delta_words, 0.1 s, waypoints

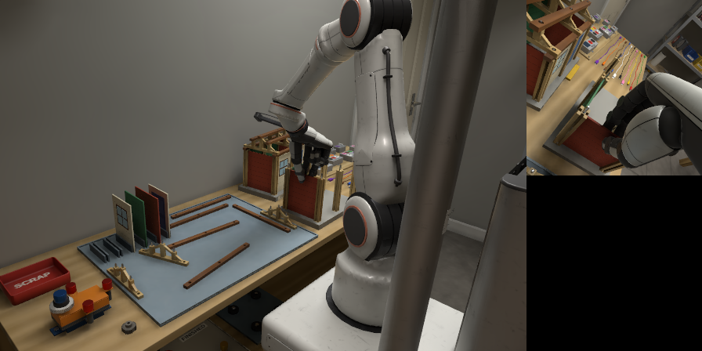R 149 458 1192, 3 100 5, 64 -6 76, 3, tips 21 55 176, 33 79 178, 8 78 177, -14 61 79, -31 59 72. Base. Camera 616, 1 36 93, 100 -4 0

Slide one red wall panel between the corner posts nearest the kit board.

R left 1 tipaway 0 open 10t500494500i500506500m500506500r500499502l500499502 B500500500
